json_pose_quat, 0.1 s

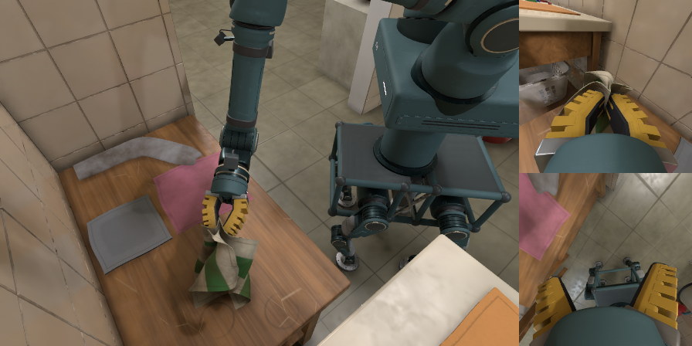R 518 20 757, 0 0 -100, 0 -100 0, 87. L 496 494 739, 0 96 -27, 100 0 0, 2. Camera 367 764 1231, 12 -64 -76, -99 -16 -3
{"right": {"position": [0.518, 0.020, 0.757], "rotation": [0.000, 1.000, 0.000, 0.000], "gripper": 0.087}, "left": {"position": [0.496, 0.494, 0.739], "rotation": [0.426, -0.564, -0.563, -0.428], "gripper": 0.002}}

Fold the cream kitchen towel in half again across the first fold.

{"left": {"position": [0.487, 0.479, 0.731], "rotation": [0.420, -0.572, -0.555, -0.433]}}
